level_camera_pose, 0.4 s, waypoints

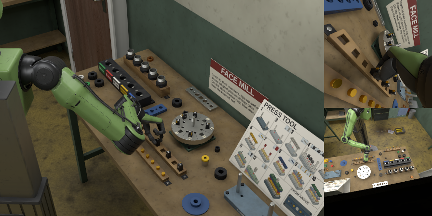R -29 1219 1315, 25 87 -42, 84 2 54, 5, tips 15 33 125, 15 63 125, 6 43 74, -10 40 66. Base. Camera 2063, 0 62 78, 100 1 0
R493805579525587458584502554005t500500500i500500500m500500500r500500500 B500500500

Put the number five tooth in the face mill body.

R493805579525587458584502554000t501511496i502490497m500500498r500500498
